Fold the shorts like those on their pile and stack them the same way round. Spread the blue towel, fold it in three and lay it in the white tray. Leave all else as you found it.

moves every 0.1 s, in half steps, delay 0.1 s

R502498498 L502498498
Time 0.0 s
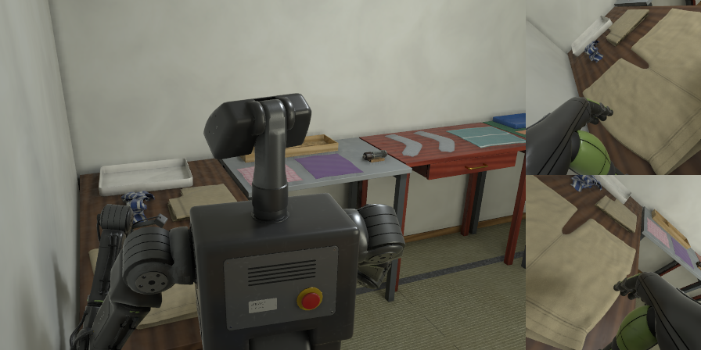C522 R498689566501600500478500598096t515488623i521606624m504606625r487607622l472604602e568676523 L412681537499600500522500402096t515512623i521394624m504394625r487393622l472396602e411687462

B500497500
B499491500
B498481500
B497472500
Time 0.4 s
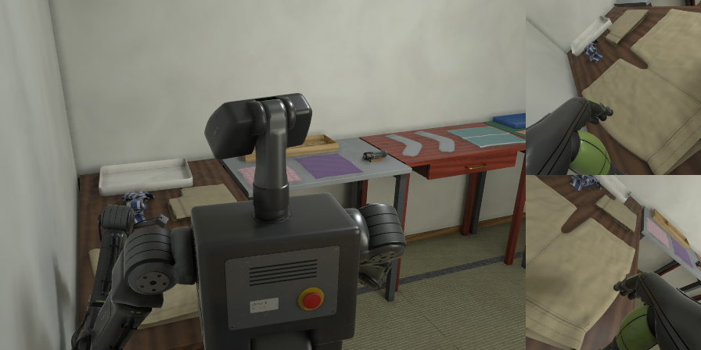C522 R500689566501600500478501598096t515488623i521606624m504606625r487607622l472604602e570676523 L414681537500600500522500402096t515512623i521394624m504394625r487393622l472396602e412687462

B496463500
B495455500
B495448500
B495443499
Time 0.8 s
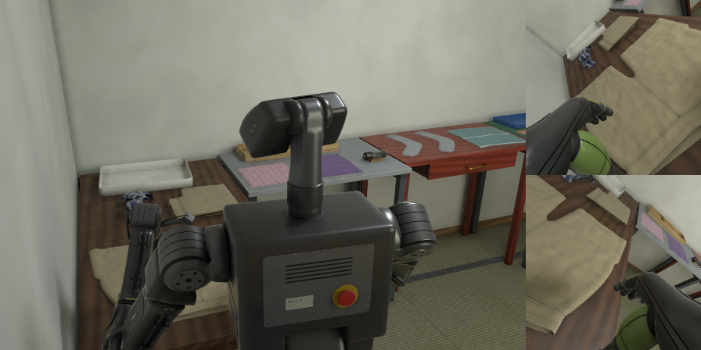C522 R518689568501600500478501598096t515488623i521606624m504606625r487607622l472604602e586676525 L432681539499600500522500402096t515512623i521394624m504394625r487393622l472396602e428687464

B494439499
B493436500
B493433500
B494433500
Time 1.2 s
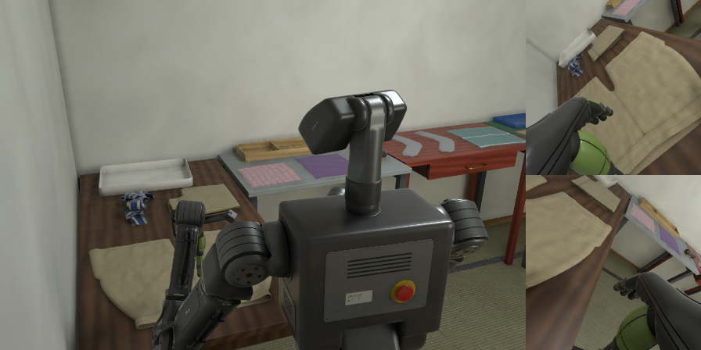C522 R544690572501600500478501598096t515488623i521606624m504606625r487607622l472604602e611676528 L459681543500600500522500402096t515512623i521394624m504394625r487393622l472396602e454687467

B494435499
B494437500
B494441500
B494445500
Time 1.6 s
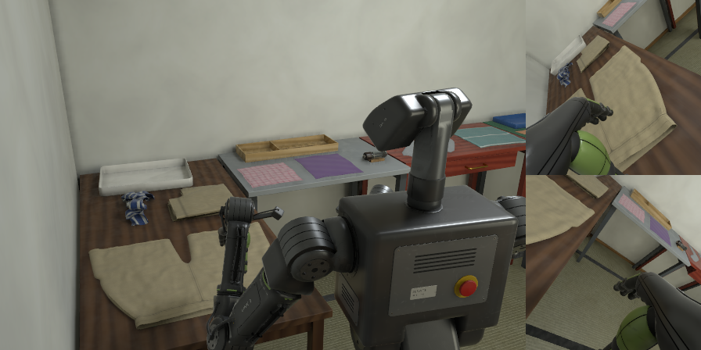C522 R573690575501600499478501598096t515488623i521606624m504606625r487607622l472604602e640676531 L487681546499600500522500402096t515512623i521394624m504394625r487393622l472396602e482687470

B495452499
B496459500
B497467500
B497475500
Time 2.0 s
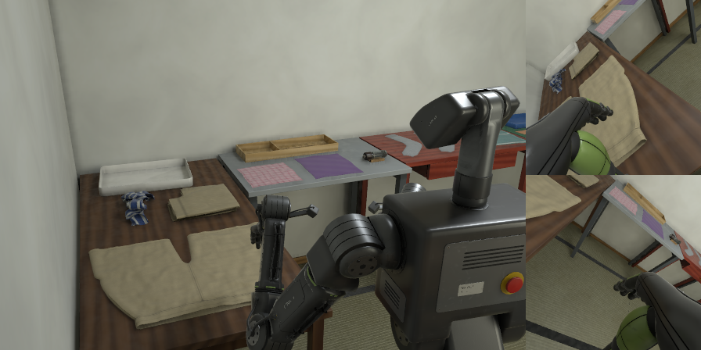C522 R594689577500600500479501598096t515488623i521606624m504606625r487607622l472604602e661676534 L508681549499600500522500402096t515512623i521394624m504394625r487393622l472396602e503687473

B498485500
B500494500
B501497502
B502495506
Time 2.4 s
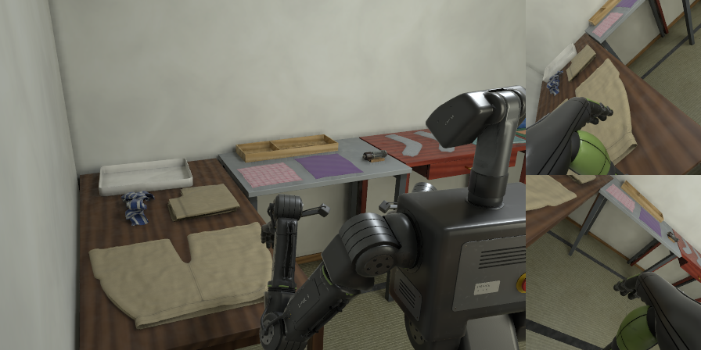C522 R599689578501600500479501598096t515488623i521606624m504606625r487607622l472604602e669676535 L513681549499600500522500402096t515512623i521394624m504394625r487393622l472396602e511687473

B503489511
B505484516
B506479521
B507474525
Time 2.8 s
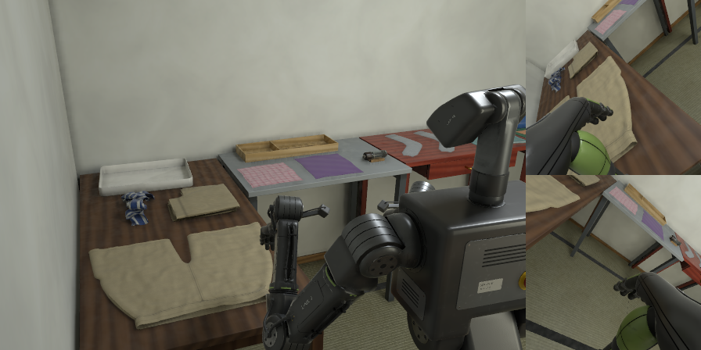C522 R598689580501600500475501597096t515488623i521606624m504606625r487607622l472604602e670676539 L514681548499600500525500403096t515512623i521394624m504394625r487393622l472396602e514687473

B509470529
B511467533
B512463538
B513459542
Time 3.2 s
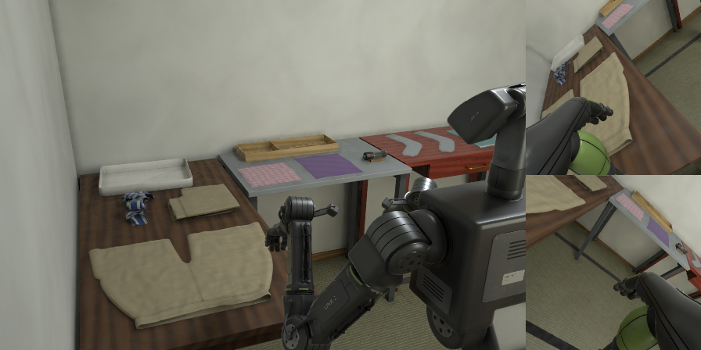C522 R599689586501600500466501594096t515488623i521606624m504606625r487607622l472604602e674676550 L518681546499600500534500406096t515512623i521394624m504394625r487393622l472396602e525687472

B514455545
B516451548
B517448552
B518445556
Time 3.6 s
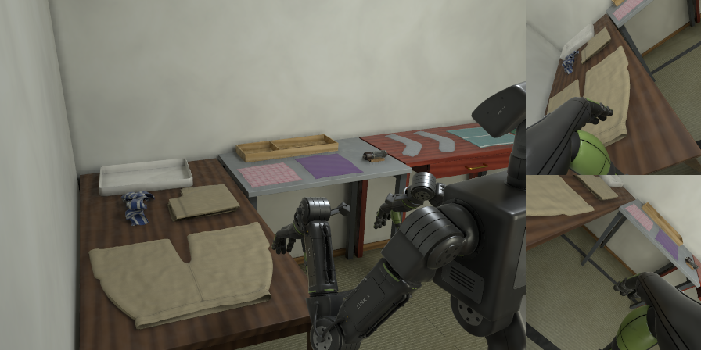C522 R599689595501600500453500588096t515488623i521606624m504606625r487607622l472604602e678676569 L524681544499600500547500412096t515512623i521394624m504394625r487393622l472396602e541687471

B519443558
B520440560
B521437563
B522436565
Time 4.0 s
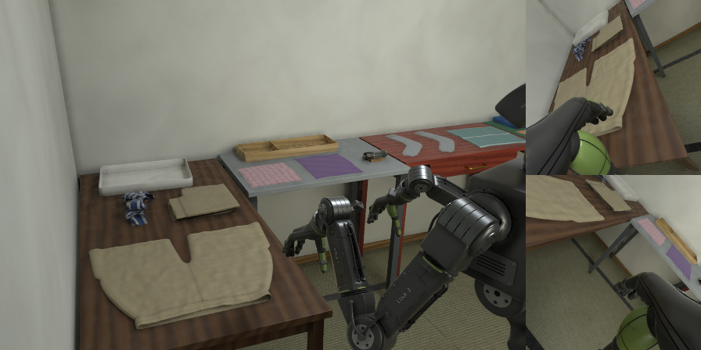C522 R597689606501600500438501579096t515488623i521606624m504606625r487607622l472604602e680676594 L533681543500600500562500421096t515512623i521394624m504394625r487393622l472396602e561687474

B523434567
B524432569
B524431570
B524430571
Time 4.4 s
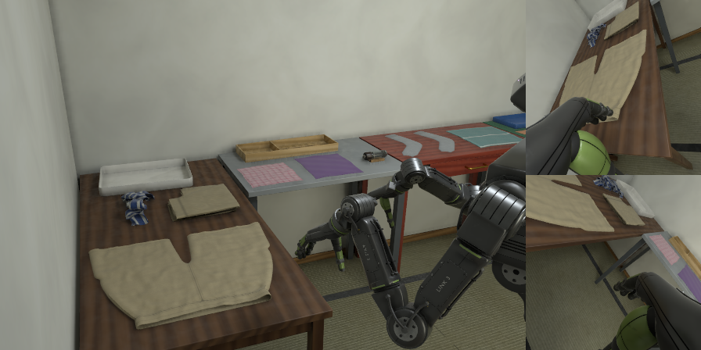C522 R593689618501600500423501564096t515488623i521606624m504606625r487607622l472604602e676676623 L542681543499600500577500436096t515512623i521394624m504394625r487393622l472396602e584687481

B525430572
B525429572
B525429571
B524430571
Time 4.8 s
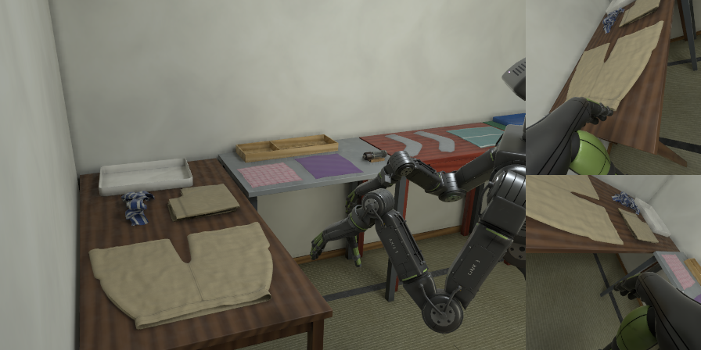C522 R585689630501600500411501546096t515488623i521606624m504606625r487607622l472604602e665676652 L552681545499600500589500454096t515512623i521394624m504394625r487393622l472396602e606687494

B524431571
B524431571
B524431569
B523433567
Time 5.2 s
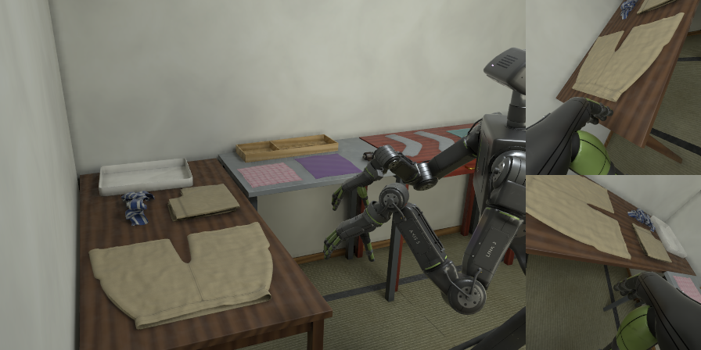C522 R576689639501600501404501526096t515488623i521606624m504606625r487607622l472604602e649676678 L561681550499600500597500474096t515512623i521394624m504394625r487393622l472396602e626687511

B523435566
B522438563
B520440561
B519442559
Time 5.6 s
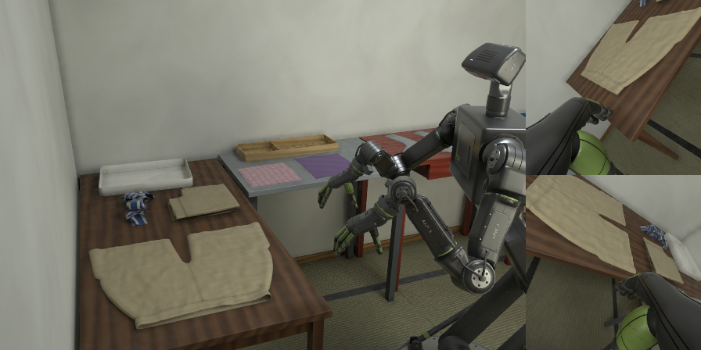C522 R565689646501600501400501507096t515488623i521606624m504606625r487607622l472604602e629676699 L568681556500600499600500493096t515512623i521394624m504394625r487393622l472396602e639687530

B518445556
B517448552
B516450550
B515454546
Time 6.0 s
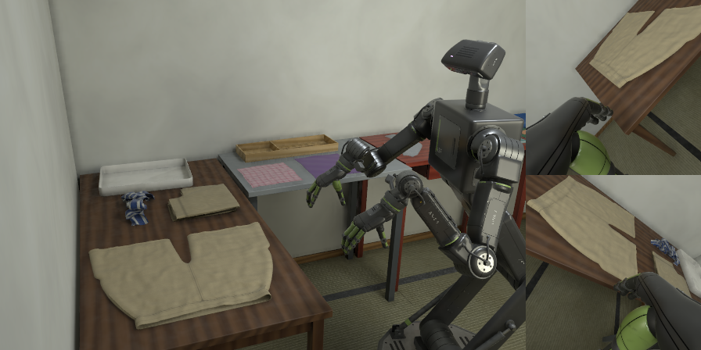C522 R556689650501600501400501490096t515488623i521606624m504606625r487607622l472604602e609676713 L574681562500600499600500510096t515512623i521394624m504394625r487393622l472396602e648687549

B514458542
L502498498 B512462538
B510466535
B509470530
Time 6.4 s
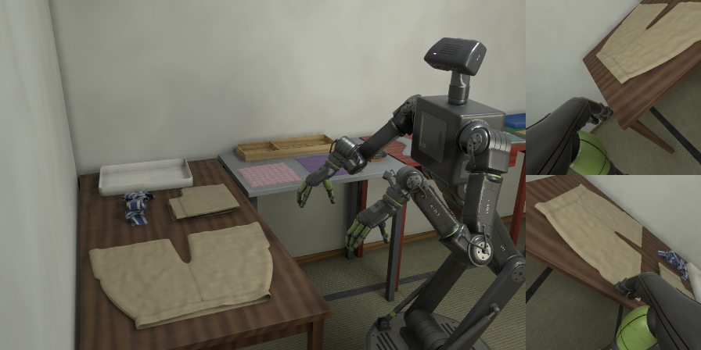C522 R548690652501600501402501478096t515488623i521606624m504606625r487607622l472604602e592676722 L577681567500600499598500522096t515512623i521394624m504394625r487393622l472396602e652687564

B508474526
B507479521
B505483517
B503488512
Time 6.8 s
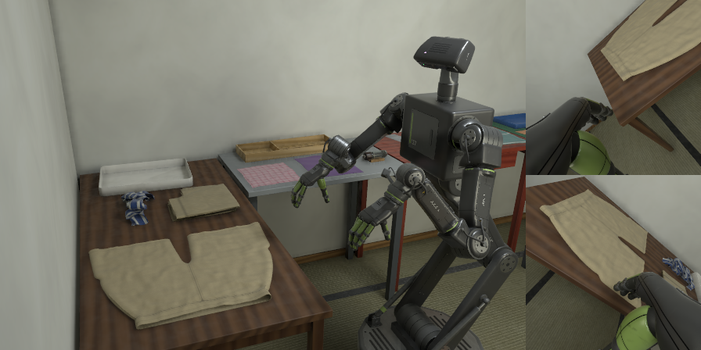C522 R543689653500600501404501471096t515488623i521606624m504606625r487607622l472604602e582676726 L578681570500600499596500529096t515512623i521394624m504394625r487393622l472396602e654687573

B502493508
hold
hold
hold
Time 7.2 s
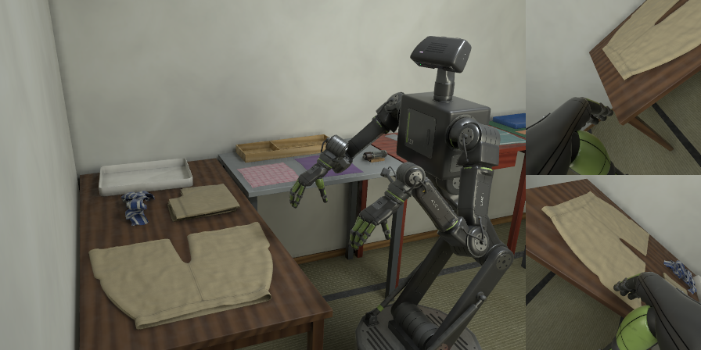C522 R542689653500600501405501469096t515488623i521606624m504606625r487607622l472604602e578676727 L579681570500600499595500531096t515512623i521394624m504394625r487393622l472396602e655687576

hold
hold
hold
B502500500
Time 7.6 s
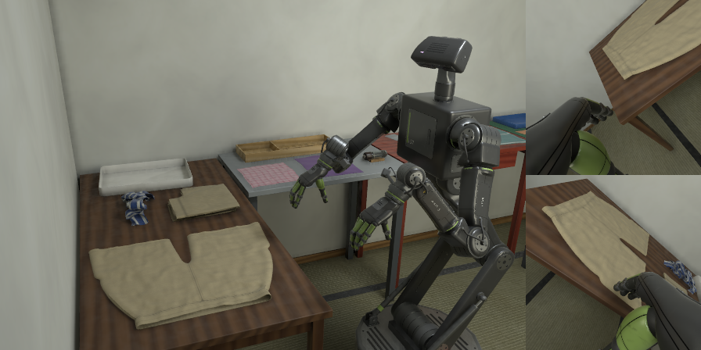C522 R542689652500600501405501469096t515488623i521606624m504606625r487607622l472604602e578676727 L579681570500600499595500531096t515512623i521394624m504394625r487393622l472396602e655687576

B508499500
B517499501
B526498502
B535498502
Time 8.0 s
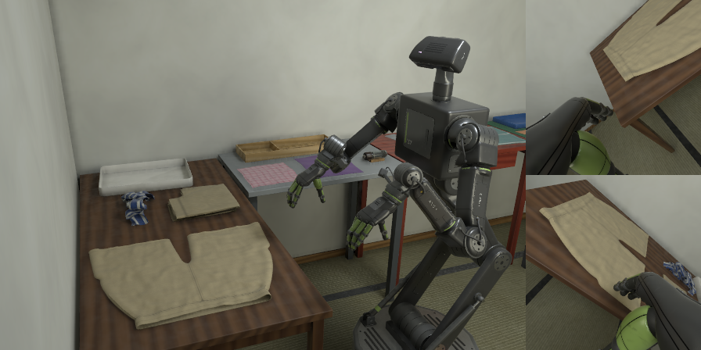C522 R538689651500600501405500469096t515488623i521606624m504606625r487607622l472604602e575676726 L576680569499600499595501531096t515512623i521394624m504394625r487393622l472396602e651687575

B542497502
B548497502
B552497502
B555497502
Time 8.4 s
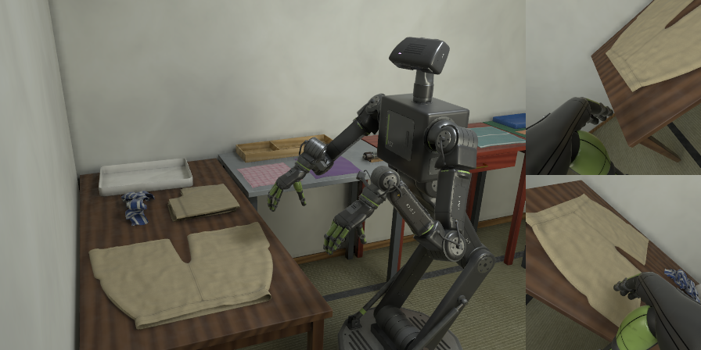C522 R519689646500600501405501468096t515488623i521606624m504606625r487607622l472604602e557676721 L557681563500600499595500532096t515512623i521394624m504394625r487393622l472396602e635687571

B557496503
B557496503
B557496503
B554497502
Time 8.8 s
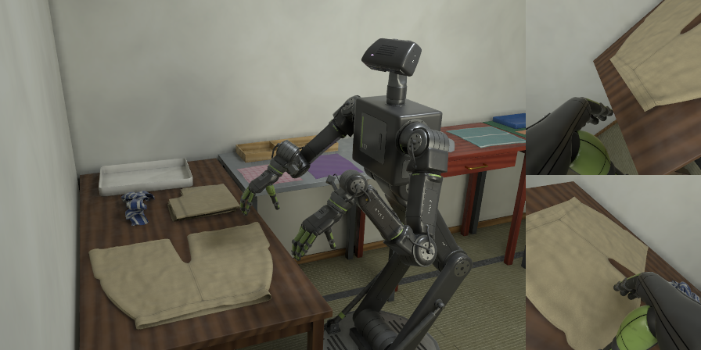C522 R495689638500600501405501467096t515488623i521606624m504606625r487607622l472604602e533676714 L534681556500600499595500533096t515512623i521394624m504394625r487393622l472396602e612687564

B550497502
B545497502
B538498502
B531498502
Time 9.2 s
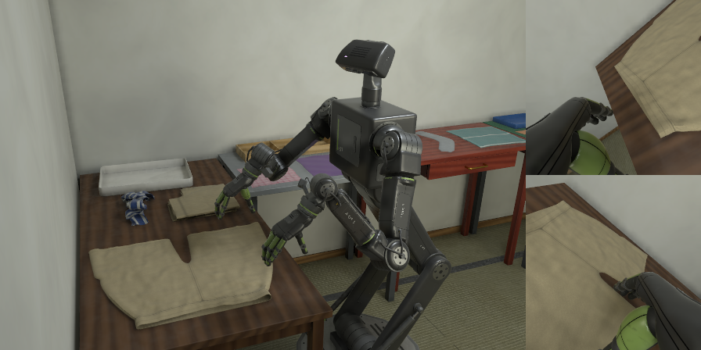C522 R475690632500600501406501467096t515488623i521606624m504606625r487607622l472604602e512676708 L514681550500600499594500533096t515512623i521394624m504394625r487393622l472396602e591687558

B523498501
B514499501
hold
hold
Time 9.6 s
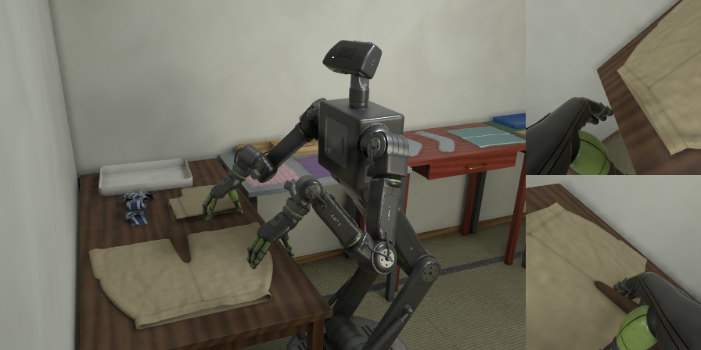C522 R466690629501600501406501466096t515488623i521606624m504606625r487607622l472604602e501676705 L506681548500600499594500534096t515512623i521394624m504394625r487393622l472396602e582687555

hold
hold
hold
hold
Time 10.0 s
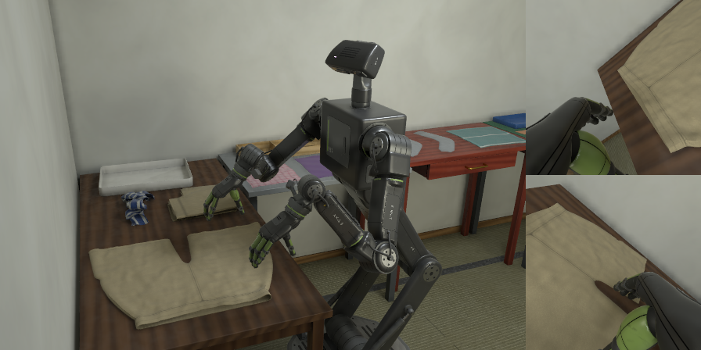C522 R467689629500600501406501467096t515488623i521606624m504606625r487607622l472604602e501676704 L507681548500600499594500534096t515512623i521394624m504394625r487393622l472396602e582687555

hold
hold
hold
hold
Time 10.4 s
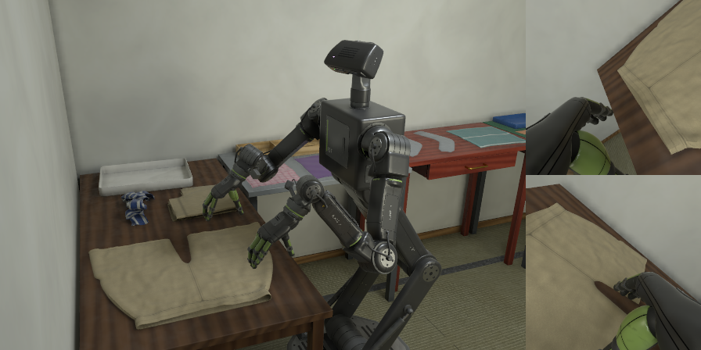C522 R467689629500600501406501466096t515488623i521606624m504606625r487607622l472604602e501676704 L506681548500600499594500534096t515512623i521394624m504394625r487393622l472396602e581687555

R508506514t500501500i500499500r500498500l500499501 L499506506t500499500i500501500r500502500l500501501
R514514525t500507502i500497501m500498500r500496500l500497502 L498518510t500493502i500503501m500502500r500505500l500503502
R520518534t500503501i500497501m500496500 L500526514t500497501i500503501m500504500r500504500
R525522541t500504501i500495501m500495500r500496500l500497501 L499528518t500496501i500505501m500505500r500504500l500503501
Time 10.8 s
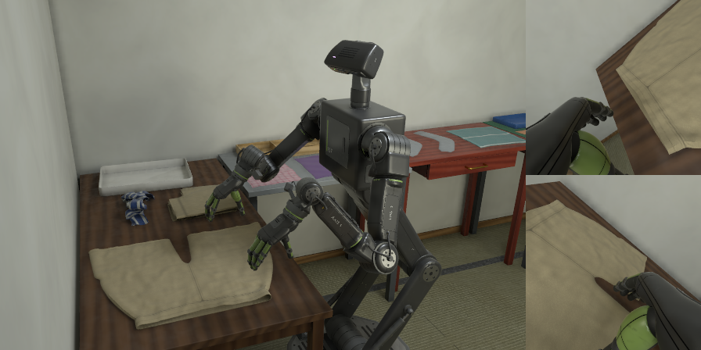C522 R469692632500600501406501466096t515492624i521604625m504605625r488603622l472602603e502677707 L506684549500600499594500534096t515508624i521396625m504395625r488397622l472398603e582688556

R530526548t500501500i500498500m500501500l500498501 L497532520t500499500i500502500m500499500l500502501
R532530552t500507501i500497501m500499500r500496500l500497501 L497538520t500492501i500504501m500501500r500504500l500503501
R533532554t500503500i500497500m500495500l500501500 L497542520t500497500i500503500m500505500l500499500
R535534557t500503500i500496500m500495500r500496500l500497502 L496544522t500494501i500504501m500503500r500504500l500503502
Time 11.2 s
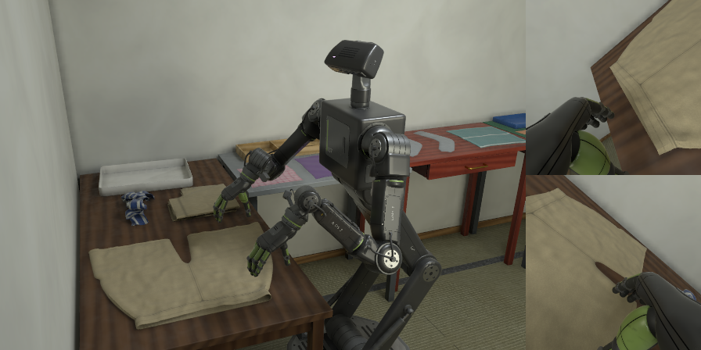C522 R475698643500600501406500466090t515497625i521600626m504603625r488599622l472599605e508680718 L505692552500600499594500534088t515503625i521401626m504398625r488401622l472401605e586690560

R536534559t500501499m500495500r500497500l501500500 L496546524t500499499i500502499m500504500r500503500
R536534559t500503499i500497499m500495500r500496500l501498501 L496546522t500498500i500499500m500501500r500503500l501504502
R536534559t500503500i500496500m500495500r500497500l500498501 L496544522t500489501i500505501m500504500r500503500l501503501
R535534557t500507501m500498500r500496500l500494503e542480574 L496544522t500497500i500504500m500505500r500505500l500503501
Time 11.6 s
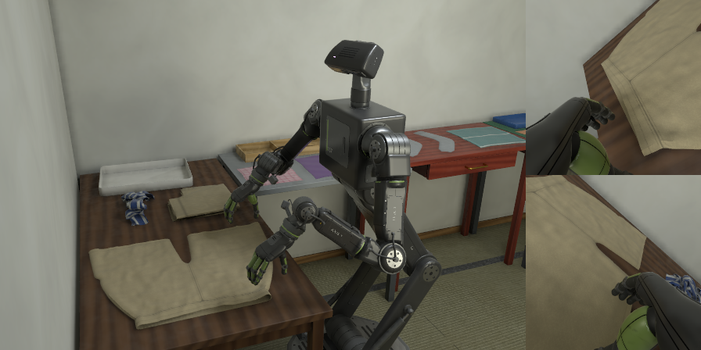C522 R483705655500600501406500466080t515500624i521594625m504595625r488595622l473598606e518680733 L504702557500600499594500534082t515500625i521403626m504402625r488405622l472404607e591693565

R533534554t500518501i500492501m500495500r500497500e539472570 L497542520i500501499m500505500l500502501
R534532552t500503500i500499500m500499500r500496500l500495502e539470566 L497540520t500502499i500500499m500505500r500504500l500503502
R530528548t500508500i500495500m500496500r500497500e537472557 L497536518t500499499i500502499m500505500
R527524541498500502500t500496499i500498499m500495500r500496500l500496501e530470548 L497532516i500504500m500505500r500504500l500504501
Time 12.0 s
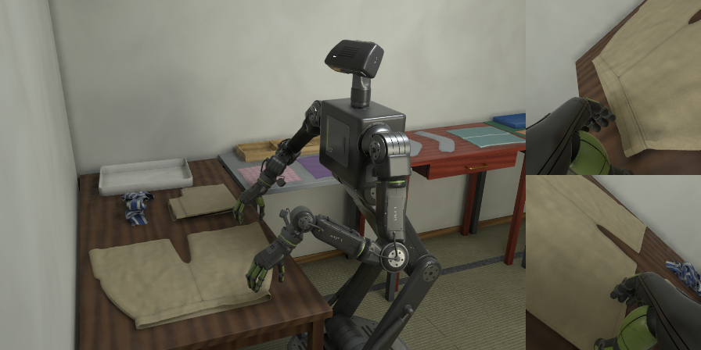C522 R490713667500600501406501466066t515510625i521589626m504591625r488590622l472591608e526675748 L502711561500600499594500533073t515496625i521407626m504409625r488410621l472408608e594695570

R522520534r500497500 L498526512502500500500t500497500i500505500m500505500
R518516527500500500500t500503499i500498500m500498500l500499500 L499520508t500495500m500501500
R509508516t500499500i500499500m500499500 L501512504t500486500i500507500m500503500
L502504502t500497500i500502500m500502500
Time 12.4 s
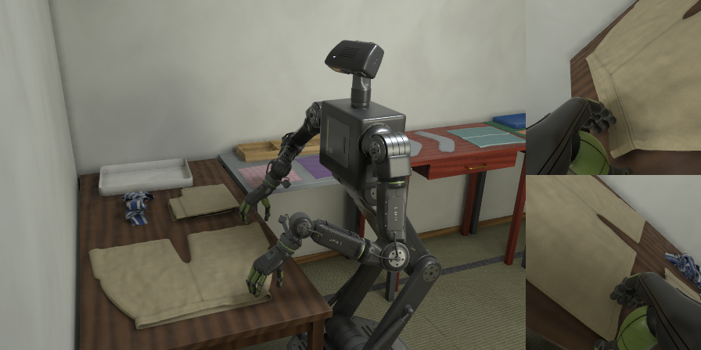C522 R494717674500600500406500466060t515511624i521586625m504587625r488587622l472588609e532669758 L502717564500600500594500533063t515491624i521413625m504413625r488413621l472411609e595696573

Lt500504500m500501500
hold
Lm500499500
hold
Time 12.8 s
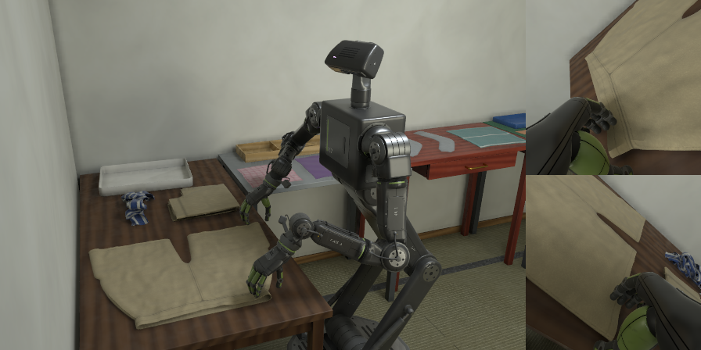C522 R494717674500600500406500466063t515508625i521585625m504586625r488587622l472589609e532668758 L502717564500600500594500533062t515492625i521415625m504414625r488413621l472411609e596696573

L500498498
R502498498 L500496498
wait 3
R500502500t500502500i500498500m500499500r500498500l500499500 L502502498t500497500i500502500m500501500r500501500l500502500
R500506498t500507500i500496500m500498500r500497500l500498500 L500508498t500492500i500504500m500502500r500502500
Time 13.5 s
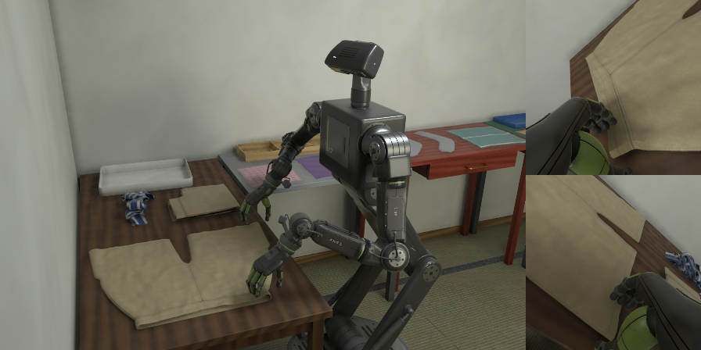C522 R494717674500600500406500466063t515508625i521585625m504586625r488587622l472589609e532668758 L502717564500600500594500533063t515492625i521415625m504414625r488413621l472411609e596696573

R500510498500500502500t500503500i500498500m500499500 L500512498500500502500t500497500i500502500m500501500l500502500
R498512498t500508499i500495500m500497500r500498500l500498500 L500512498t500491500i500505500m500504500r500503500l500502500
R498514498t500498500i501500500 L500514498t500502500i500501500m500502500
R498514498500500502500t500499500i501500500m500499500r500498500l500498500 L500514498t500501500m499500500r500502500l500502500
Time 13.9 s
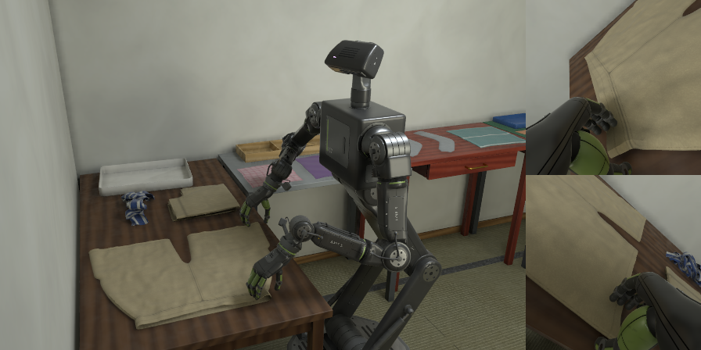C522 R494719674499600500406499466054t515514624i521582625m504585625r488584622l472586609e533669758 L502719563499600500594501533054t515486625i521418625m504416625r488416621l472414609e597696573

R498514498t500497500i500501500m500498500 L500514498500500502500t500503500m500501500
R498514498m499500500r500498500l500498500 L500514498t500500499i500501500m500501500r500504500l500504500
R498512498500500502500t500505500i499497500m500499500 L500512498498500502500t500495500i500503500m500502500r500506500l500505500
R498508498t500501500i500499500r500498500l500498500 L500512498t499500500i500501500m500500501r500502500l500501500
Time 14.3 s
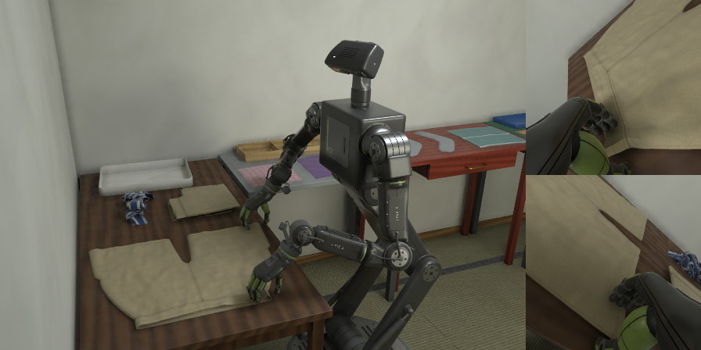C522 R493723673498600499406498466055t515512624i521582625m504582625r488582622l472584609e534671757 L501722563498600500594502533053t515487624i521420625m504418625r488418622l473417609e598696574

Rt500506500i500498500m500499500r500495500l500495500 Lt500501500i500499500m500501500r500498500l500498500
Rt500501500i501500500m500498500r499500500l500501500 L500512498m500501500
Ri500500501r500501500l500502500
R500506500i500501500m500498500r500502500 Lm500501501
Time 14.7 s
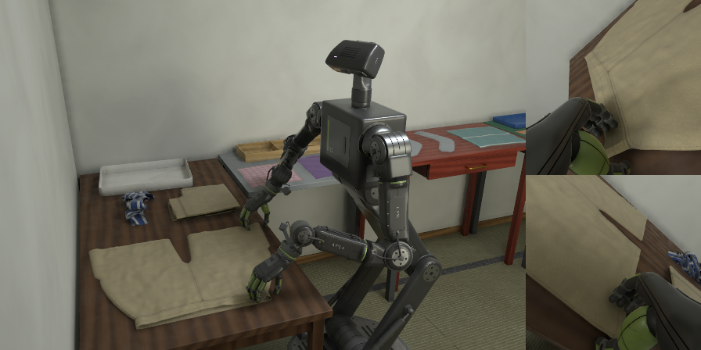C522 R493723673498600499406498466053t515513624i521580625m504581625r488579622l472580609e534671757 L501722563497600498594504533051t515486624i521421625m504419625r488419622l472418609e598696574

Ri500499500m500499500r500497500l500497500 Li500499500m500500501r500504500l500503500
R498506500t501508500i500496500m500498500r500494500l500494500 L500510498t500494500i500503500m500501500r500506500l500506500
R496506497t501516498i500492499m500496499r500495500 L500508498t500487499i500506500m500503500
Rt502525496i499488498m500494499 L498506498t501478496i500511499m500505499r500503500
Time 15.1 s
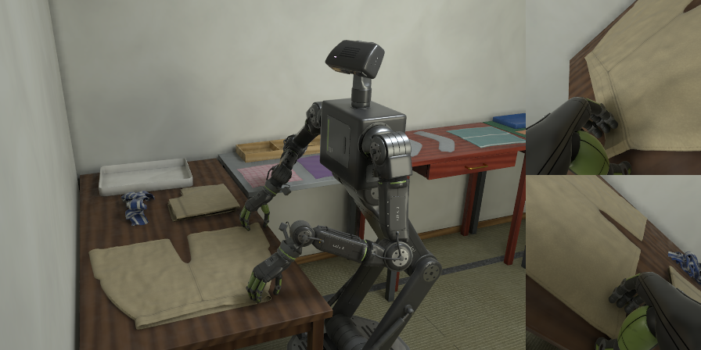C522 R493723673498600499406498466052t515512624i521579626m504580625r488577622l472579609e534671757 L501722563497600498594504533050t515486624i521422625m504420625r488423622l472421609e598696574

R496506499t502525495i499487498m500492499r500497500l500497500 L498506498t501478495i500513498m500507499r500503500l500503500
R498504500i500489498m500492499r500495500l500495500 L500506498t501483496i499513498m500508499r500505500l500505500
Ri500491499m500493500r500493500l500493500 L500506500t500494499r500506500l500506500
R502502500t499499501m500495500r500493500l500493500 Lt500499501m500504501r500506500l500506500
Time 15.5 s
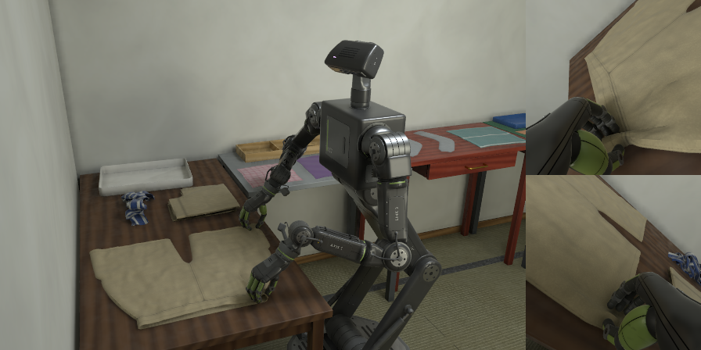C522 R492724673497600499406497466015t517539620i521567624m504572624r488572622l472574609e534671756 L500722562497600499594503533017t517462620i521431624m504428624r488427622l472426609e597696574

R500502500t499496502i500497500r500494500l500494500 L502506498t499502502m500503501r500505500l500505500
Rt499494503i500499501m500498501r500495500l500495500 L500506498t499503501i500504500r500504500l500504500
R498504500501502496500 L500506498503500496500t499501500m500502500r500504500l500503500
Rm500499501r500497500l501497500 L500506498l500503500
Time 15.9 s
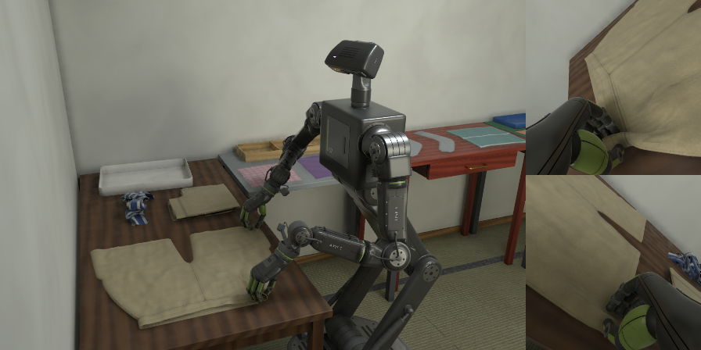C522 R491723672497600499406497466013t516537621i521563624m504567624r488564622l472566609e534671756 L499722562497600499594503533014t516463622i520436624m504433624r488434622l472433609e597696574

R498504500t500500501i500499500m500498500r500497500 L500506498t500497500i500503500m500502501r500502500
Rt500502500i500498500m500497500l500498500 L500506498t501490497i500507499m500503500
R498506500t500505499i500497499m500497500r500498500l500498500 L500506498t501483494i500510497m500505499r500501500l500501500
R498506500t501511496i500493498m500495499r500498500l500498500 L500506498t501483493i500512496m500506498r500503500l500502500
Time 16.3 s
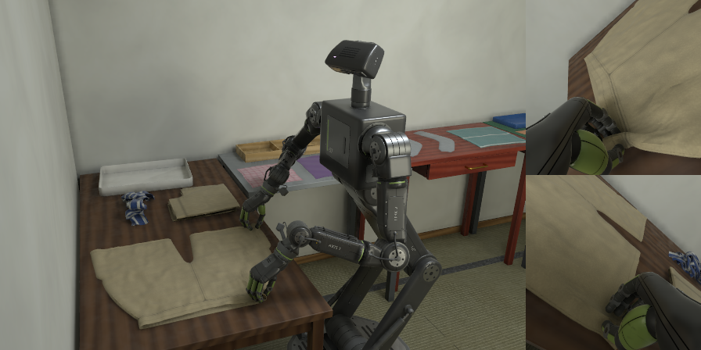C522 R491723672498600499406498467012t516536623i521561624m504565624r488561622l473563609e533672755 L499722562497600499594503533009t517461621i520438624m504435624r488437622l472436609e596696573

R498506500t501513495i500492498m500495499l500498500 L498506498501500496500m500505499l500503500
Rt502517493i499490497m500494498r500499500 Lt501487494i500512496m500505499r500503500
R500504500t502516493i499490496m500494498r500499500l500499500
R498504500503500496500t502517493i499489496m500495499r500498500l500498500 L498506498t501486494i499512496m500505499r500502500l500502500
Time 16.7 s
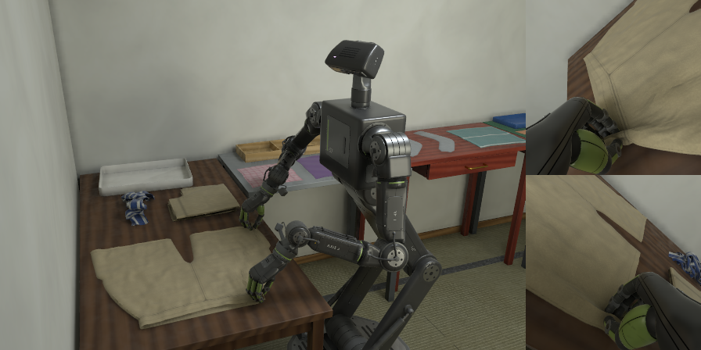C522 R490723672498600499406498467001t516542621i521557624m504560623r488559622l472561609e533672755 L498722562498600500594502533001t517456620i521441624m504439623r488440622l472438609e595696573

Ri500488496 Lt501485494i499513496
R496504499t502517492m501495499r500498500l500498500 L498506498t501485493m500505499r500502500
Rt502518492i500487496r500498500l500498500 L498506498t501484493i499514496l501502500
R496506499i499487495m500495498 L496508497501500496500i499514495m500506498r500502500
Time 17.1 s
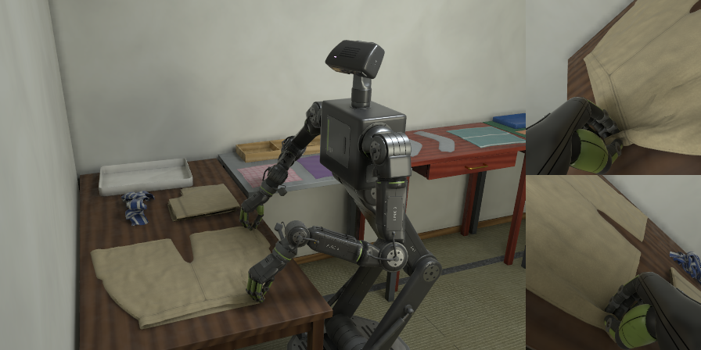C522 R490723672499600500406499467000t516543621i521557624m504558624r488556622l472558609e532672755 L498722562498600500594502533000t517456620i521441624m504440624r488442622l472440609e594696573

R496506499500500498500t502519491i499486495m500494498r500498500l500498500 Lt501483492l500502500
L498508498t501482492i500515495r500502500
Rt502520491 Lm501505498l500501500
Ri499486495r500499500
